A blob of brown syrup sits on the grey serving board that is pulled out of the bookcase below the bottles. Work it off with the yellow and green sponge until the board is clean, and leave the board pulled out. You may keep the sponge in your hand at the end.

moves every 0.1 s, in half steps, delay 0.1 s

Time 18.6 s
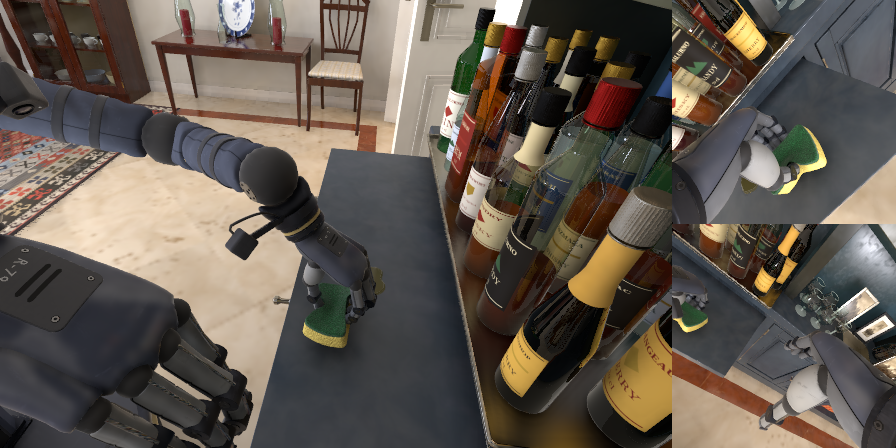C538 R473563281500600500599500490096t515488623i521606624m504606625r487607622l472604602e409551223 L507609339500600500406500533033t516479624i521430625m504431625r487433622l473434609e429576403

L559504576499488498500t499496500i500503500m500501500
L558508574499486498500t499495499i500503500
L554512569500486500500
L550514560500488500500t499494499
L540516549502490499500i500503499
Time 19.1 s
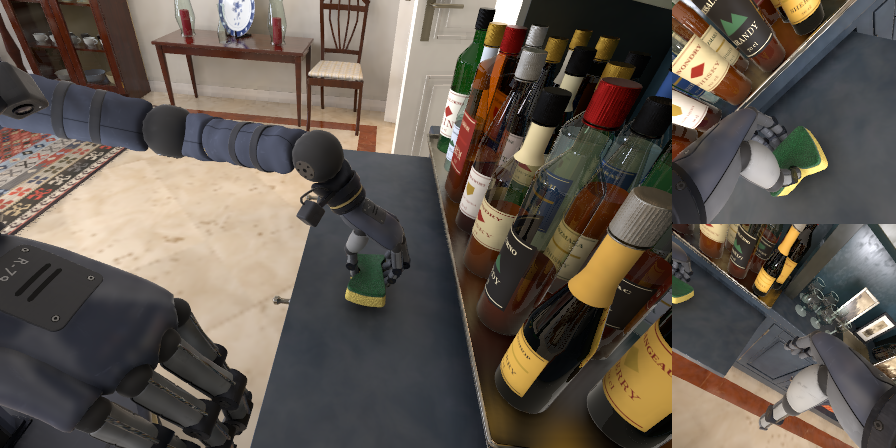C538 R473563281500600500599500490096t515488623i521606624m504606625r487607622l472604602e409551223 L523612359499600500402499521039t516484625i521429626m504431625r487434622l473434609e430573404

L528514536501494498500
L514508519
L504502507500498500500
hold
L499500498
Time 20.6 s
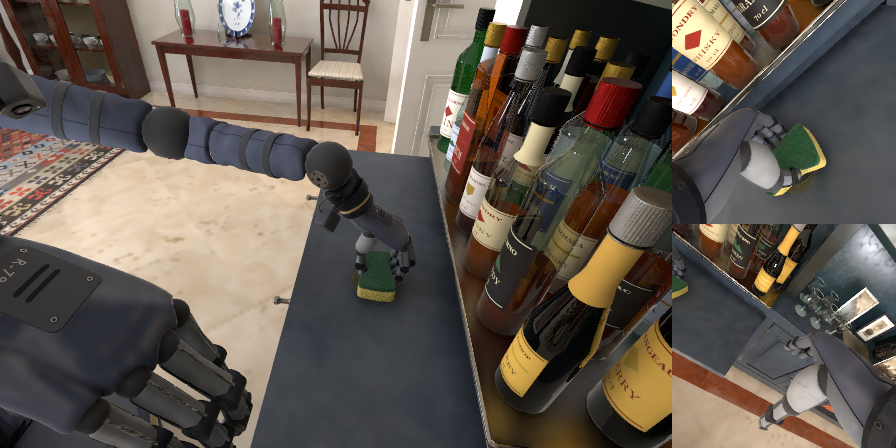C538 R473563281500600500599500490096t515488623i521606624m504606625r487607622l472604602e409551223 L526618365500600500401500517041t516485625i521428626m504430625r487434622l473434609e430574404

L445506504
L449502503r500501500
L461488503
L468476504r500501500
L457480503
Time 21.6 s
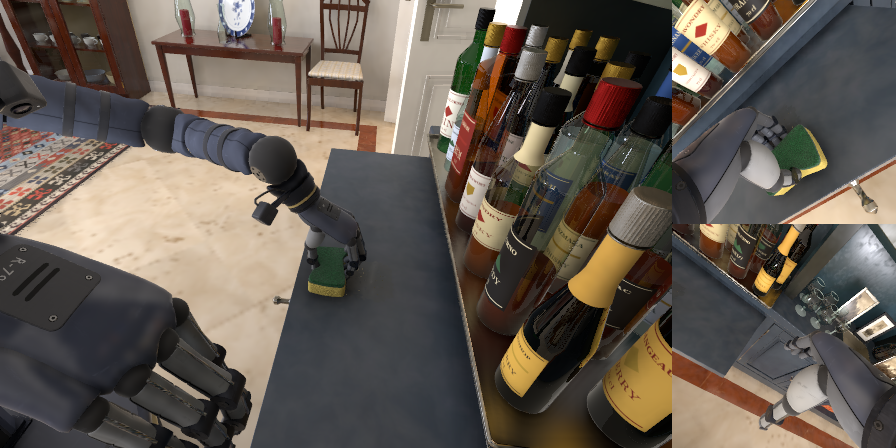C538 R473563281500600500599500490096t515488623i521606624m504606625r487607622l472604602e409551223 L505618367500600500401500517041t516485625i521428626m504430625r487431622l473434609e419581422

L514488498
L529474500e518478484
L553476496e529472466
L574488494
L582496494
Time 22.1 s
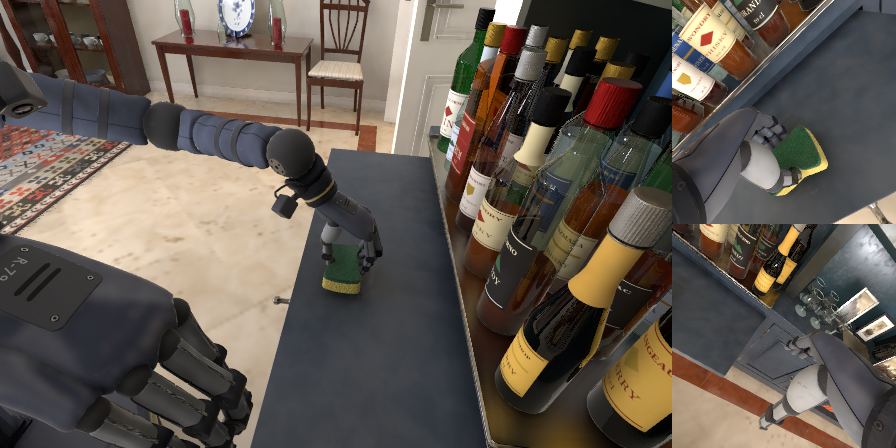C538 R473563281500600500599500490096t515488623i521606624m504606625r487607622l472604602e409551223 L514614366499600500401499517041t516485625i521429626m504430625r487431622l473434609e423577418

L577502493
L553518494
L525528499
L504522507
L490512509
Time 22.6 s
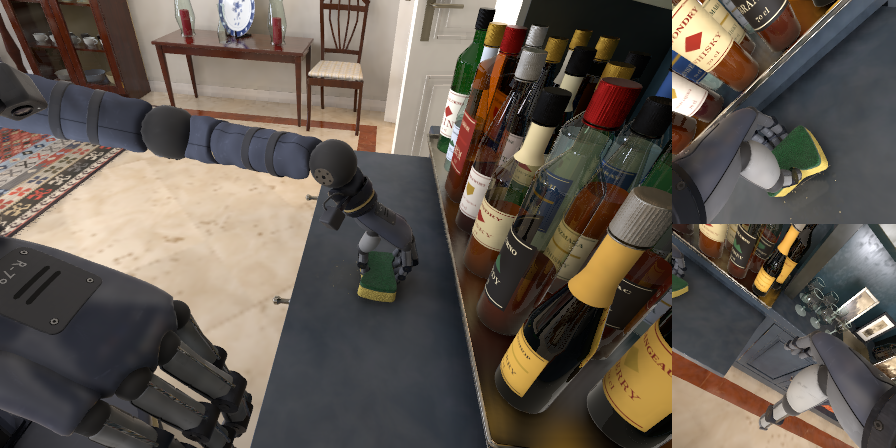C538 R473563281500600500599500490096t515488623i521606624m504606625r487607622l472604602e409551223 L528618365499600500401499517041t516485625i521429626m504430625r487431622l473434609e430573402

L472510511
L459508508
L450506507
L447506506r500502499
L449506505
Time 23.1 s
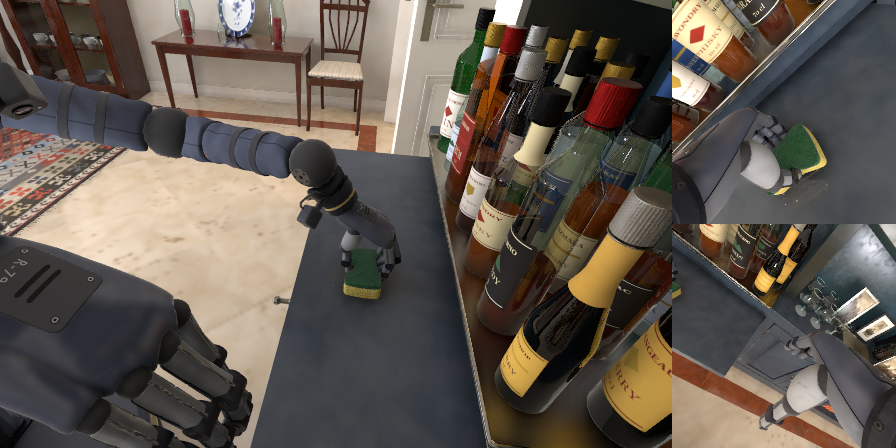C538 R473563281500600500599500490096t515488623i521606624m504606625r487607622l472604602e409551223 L519618367501600500401501517041t516485625i521428626m504430625r487431622l473434609e426577411

L449506503
L449506503r500501500e477508540
L455502503e479502536
L475488499
L502474493
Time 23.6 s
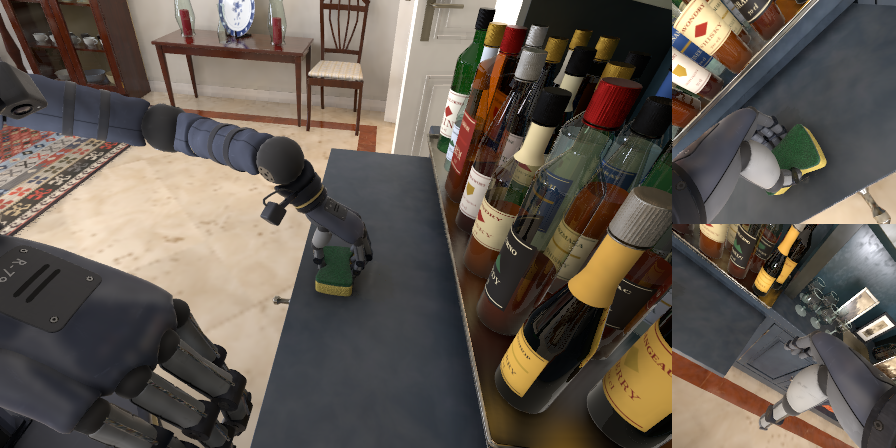C538 R473563281500600500599500490096t515488623i521606624m504606625r487607622l472604602e409551223 L507618368500600500401500517041t516485625i521428626m504430625r487430622l473434609e420579421

L543476491
L573488492
L586496493
L580502495
L555518496
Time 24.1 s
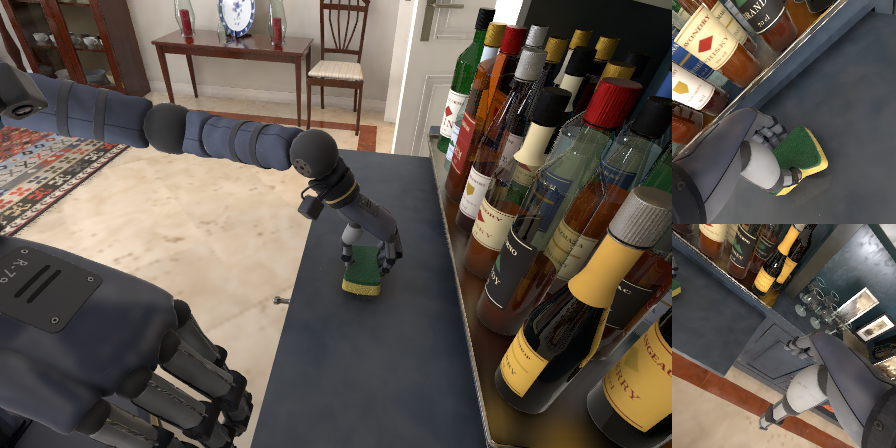C538 R473563281500600500599500490096t515488623i521606624m504606625r487607622l472604602e409551223 L522614366499600500401499517041t516485625i521428626m504430625r487430622l473434609e427575410

L527530498
L503524497
L488512495
L472508498
L458508500
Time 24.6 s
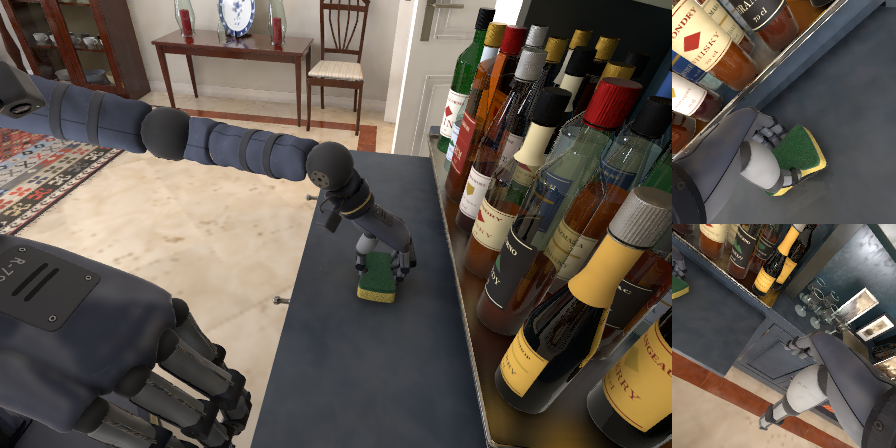C538 R473563281500600500599500490096t515488623i521606624m504606625r487607622l472604602e409551223 L526618365500600500401500517041t516485625i521428626m504430625r487430622l473434609e430574402

L451508504
L451506504e477514549
L451506504
L451506504
L451506504
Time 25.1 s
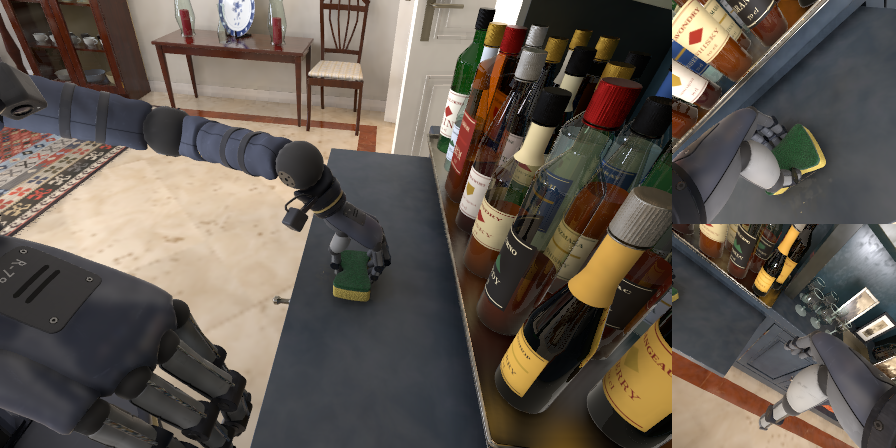C538 R473563281500600500599500490096t515488623i521606624m504606625r487607622l472604602e409551223 L514618365501600500401501517041t516485625i521428626m504430625r487430622l473434609e425578414

L451506504
L451506504
L453506504
L465500502
L477490507
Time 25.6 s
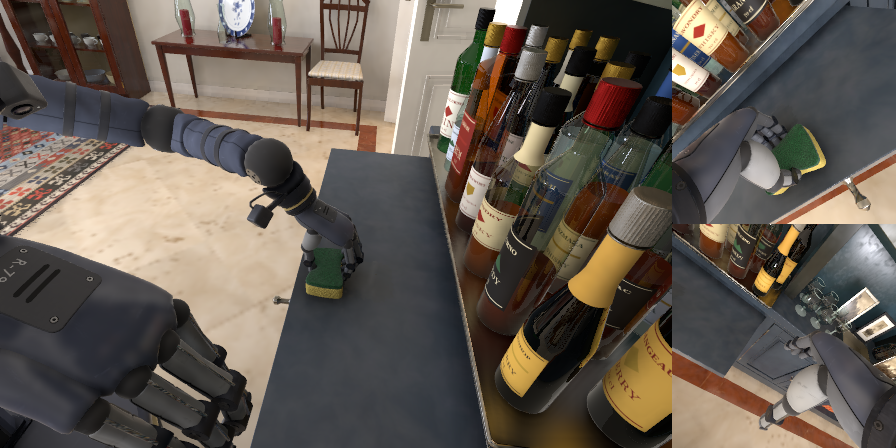C538 R473563281500600500599500490096t515488623i521606624m504606625r487607622l472604602e409551223 L503618366501600500401501517041t516485625i521428626m504430625r487430622l473434609e419581423

L484474524
L487454541
L492434555
L493426559
L494436548
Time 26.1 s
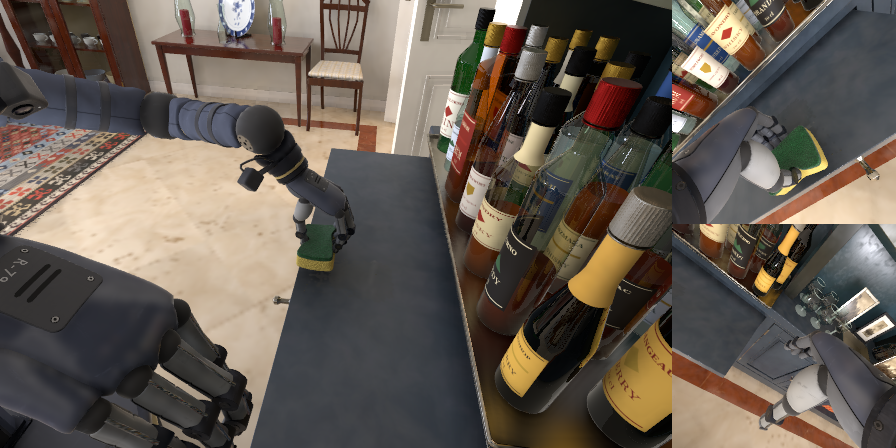C538 R473563281500600500599500490096t515488623i521606624m504606625r487607622l472604602e409551223 L499607376500600500401500517041t516485625i521428626m504430625r487430622l473434609e416577430

L496454535
L497476518
hold
hold
hold
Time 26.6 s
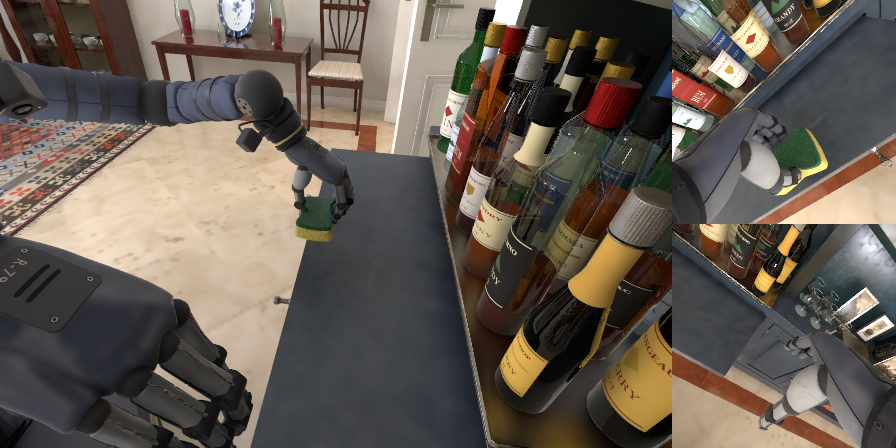C538 R473563281500600500599500490096t515488623i521606624m504606625r487607622l472604602e409551223 L498598382500600500401500517041t516485625i521428626m504430625r487430622l473434609e414572435

hold
L500500500
hold
hold
hold
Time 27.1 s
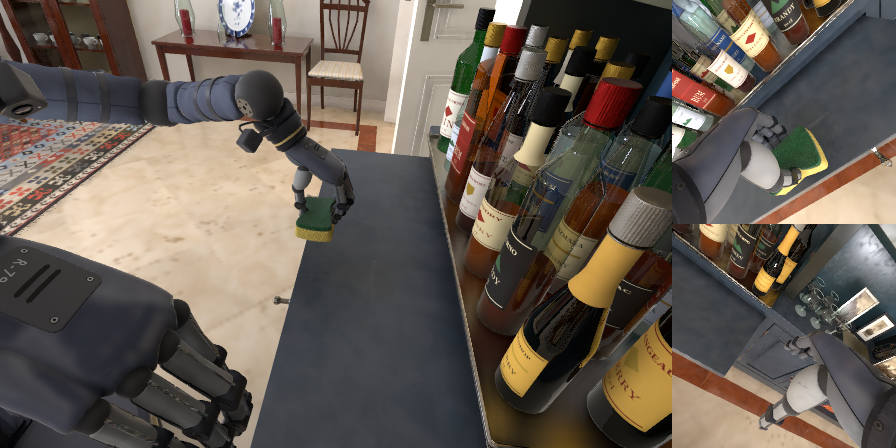C538 R473563281500600500599500490096t515488623i521606624m504606625r487607622l472604602e409551223 L499599382500600500401500517041t516485625i521428626m504430625r487430622l473434609e414572435

hold
hold
hold
hold
hold
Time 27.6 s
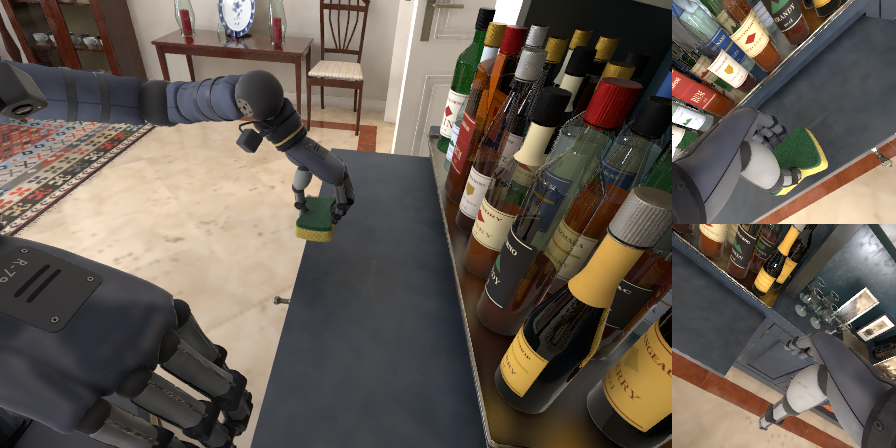C538 R473563281500600500599500490096t515488623i521606624m504606625r487607622l472604602e409551223 L499599382500600500401500517041t516485625i521428626m504430625r487430622l473434609e414572435

hold
hold
hold
hold
hold
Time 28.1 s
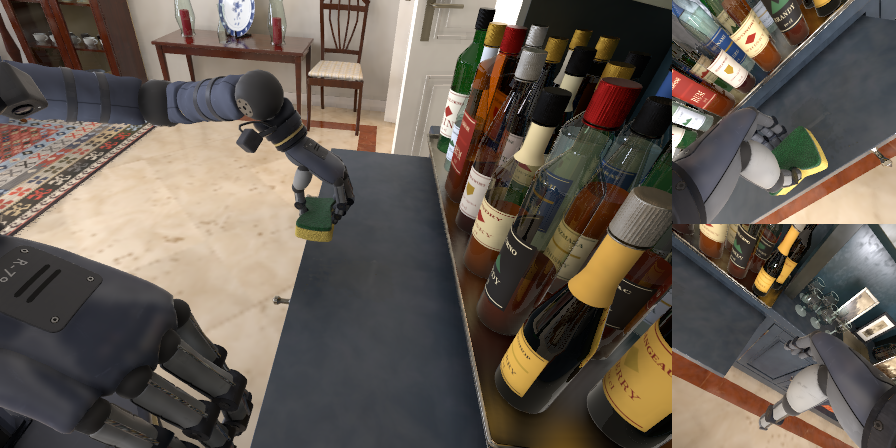C538 R473563281500600500599500490096t515488623i521606624m504606625r487607622l472604602e409551223 L499599382500600500401500517041t516485625i521428626m504430625r487430622l473434609e414572435

done
